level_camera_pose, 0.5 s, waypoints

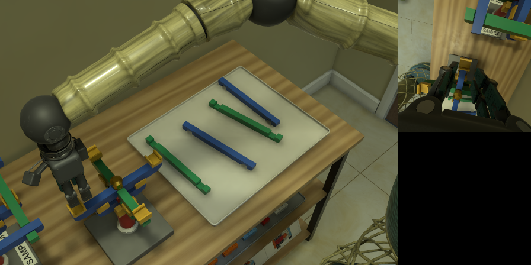R -274 834 521, 0 100 0, -57 0 82, 39. Base. Camera 1147, 0 78 63, 100 0 0
R432708380500600500443500582039 B500500500

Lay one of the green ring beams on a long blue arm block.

R456707403500600500495500600039
